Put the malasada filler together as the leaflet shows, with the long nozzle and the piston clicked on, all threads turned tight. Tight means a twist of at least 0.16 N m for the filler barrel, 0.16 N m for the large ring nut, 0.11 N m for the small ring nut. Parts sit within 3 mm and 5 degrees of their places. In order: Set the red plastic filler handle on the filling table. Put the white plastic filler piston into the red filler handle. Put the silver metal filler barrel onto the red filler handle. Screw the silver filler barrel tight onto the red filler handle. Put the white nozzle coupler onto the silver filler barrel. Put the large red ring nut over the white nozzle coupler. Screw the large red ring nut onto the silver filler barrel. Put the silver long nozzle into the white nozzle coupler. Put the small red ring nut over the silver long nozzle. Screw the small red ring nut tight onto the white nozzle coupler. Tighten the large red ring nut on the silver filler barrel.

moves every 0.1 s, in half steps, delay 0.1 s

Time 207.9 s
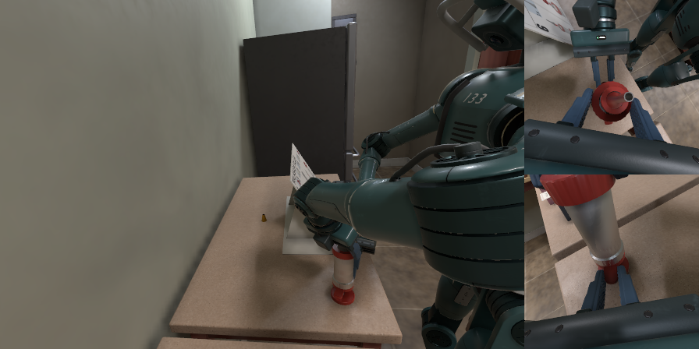C521 R544628381458550425413501549019e600571484 L540601377539585534565500424056e537526291

hold
L500500500500492498500
L500502500500478498500
L500500500498466498500
L502500498498464498500
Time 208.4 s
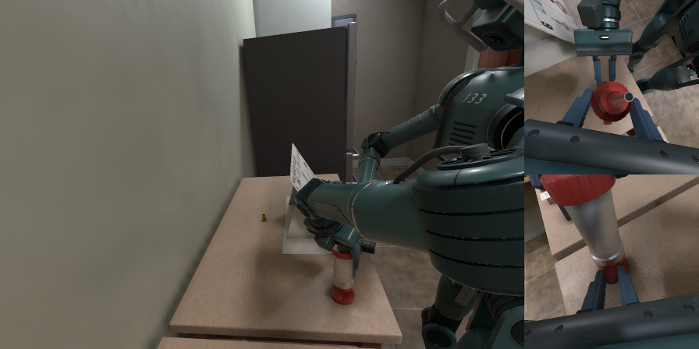C521 R544628381458551425413501549019e600571484 L540601377537585537571500429056e538526289

L500502498498464498500e520510474
L500502498498464498500
L500500500498472498500
hold
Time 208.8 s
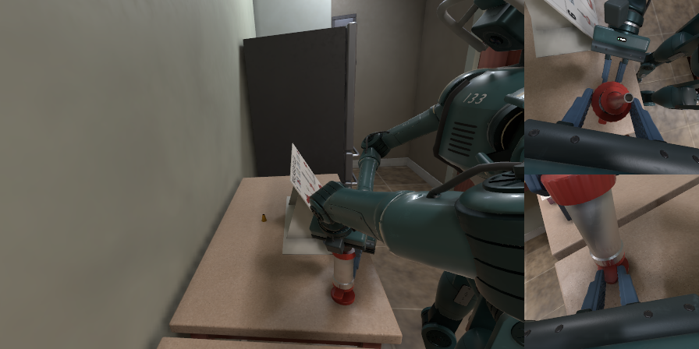C521 R544628381458551425413501549019e600571484 L539601377525585546588501452056e543528283

hold
hold
L502500500500514498500
L502500498500528498500
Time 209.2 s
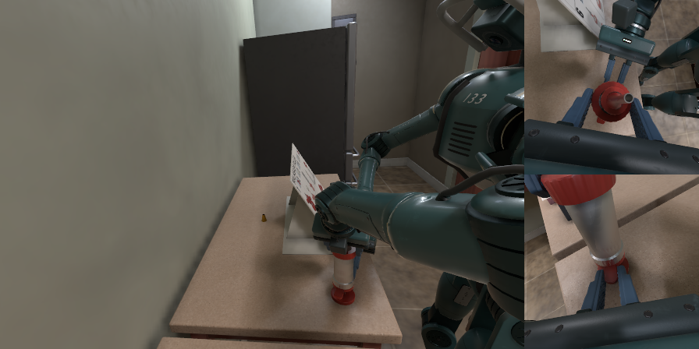C521 R544628381458550424413501549019e600571484 L539601377522585547590500456056e543528283

L502500500498534498500
L502500500498532498500
L502500500500520500500
hold
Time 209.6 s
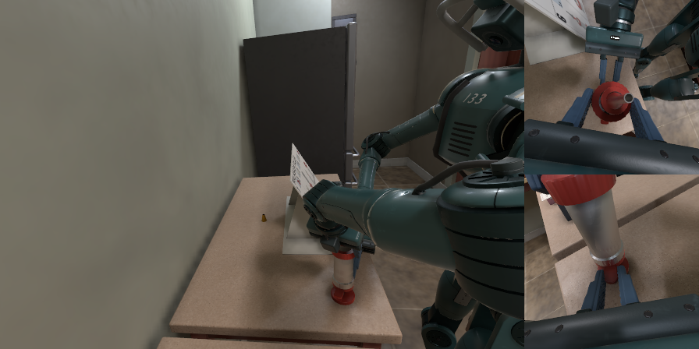C521 R544628381458550425413501549019e600571484 L540601377533585540578500437056e540528287

hold
hold
L502500500498514498500
L502500498498528498500
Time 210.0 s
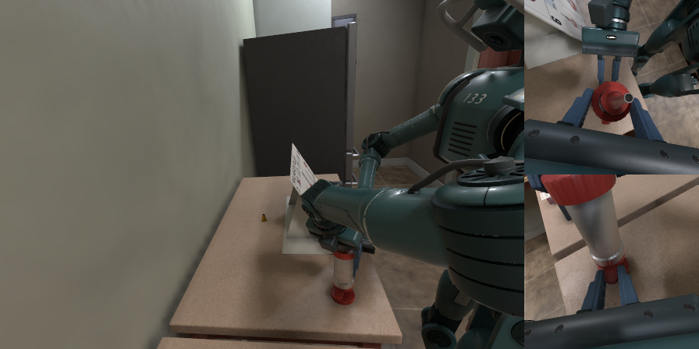C521 R544628381458550425413501549019e600571484 L540601377534585539575501434056e540528287

L502500498500534498500
L502500498500532500500
L502500500498518500500
hold
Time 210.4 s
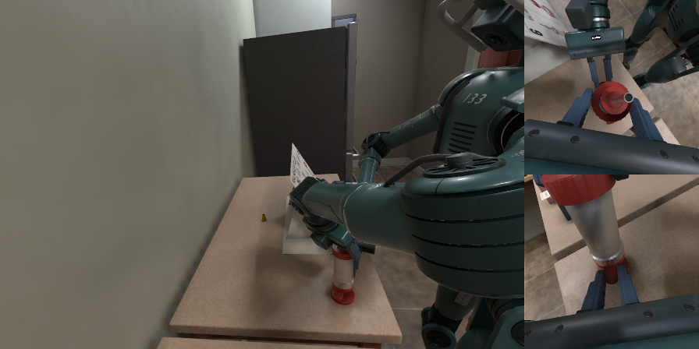C521 R544627381458550425413500549019e600571484 L540601377542585530558500418056e536528292

hold
hold
L500500498500516500500e491494515
L500500498500528500500
L500500500498520500500
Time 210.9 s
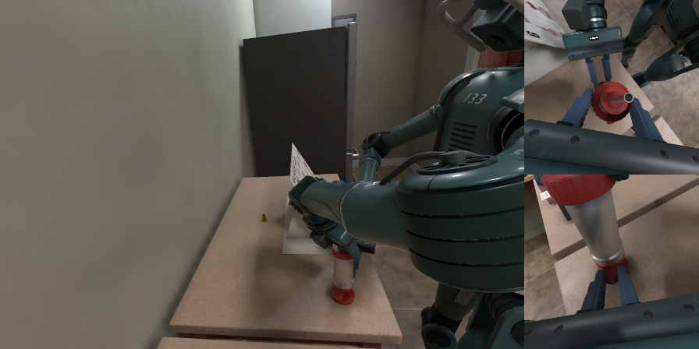C521 R544628381458550425413500549019e600571484 L540601377544585528553501415056e535527293

hold
L500500500500500500500
hold
L500500500500502500500
